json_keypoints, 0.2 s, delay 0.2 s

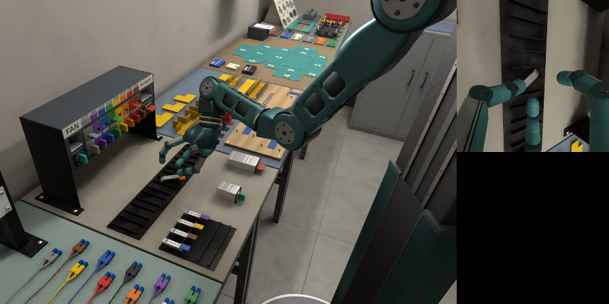R 465 -244 65, 59 2 -81, 53 -76 37, 40, tips 0 -20 152, 40 23 152, -17 10 153. Base. Camera 395 551 684, -8 -81 -58, -100 4 7
{"arm": {"points": [393.9, -247.1, 162.3, 448.5, -221.3, 54.3, 480.8, -267.3, 76.6], "thumb": [0.0, -20.1, 152.3], "index": [39.7, 22.9, 152.4], "middle": [-17.1, 9.8, 152.7]}, "base": [0.0, 0.0, 0.000]}

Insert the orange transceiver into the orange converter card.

{"arm": {"points": [415.8, -250.2, 152.2, 460.8, -219.1, 41.1, 495.1, -266.3, 58.5], "thumb": [0.0, -19.3, 152.5], "index": [39.7, 22.5, 152.4], "middle": [-17.1, 10.1, 152.7]}}
